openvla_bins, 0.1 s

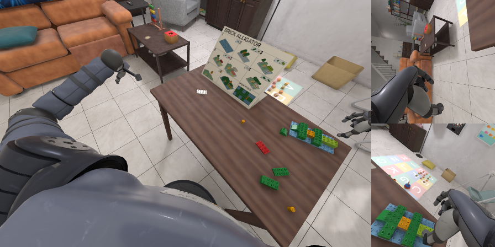R 671 17 529, -4 35 93, 60 -74 31, 43, tips 15 6 121, 15 85 120, 7 44 74, -10 41 66, -22 39 59. L -350 -248 668, -56 35 75, -19 83 -53, 34, tips 15 -13 124, 15 -80 125, 6 -44 74, -10 -40 66, -21 -39 59. Base. Camera 573, 0 -54 -84

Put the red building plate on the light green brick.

112 131 127 125 131 134 79 128 130 126 128 129 129 128 128 128 128 128 128 128 128 128 128 128 128 128 128 128 89 128 128 128 128 128 128 128 128 128 128 128 128 128 128 128 128 128 128
